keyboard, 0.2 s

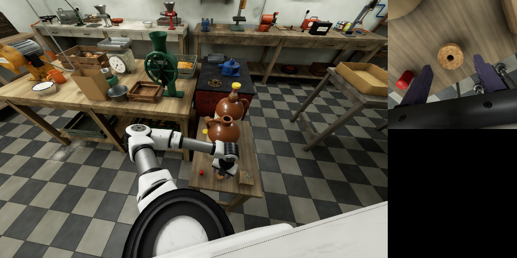R 148 685 268, 0 100 -1, 89 0 -47, 62. Base. Camera 748, 0 76 65, 100 0 0

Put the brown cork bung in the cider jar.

> f9 w3
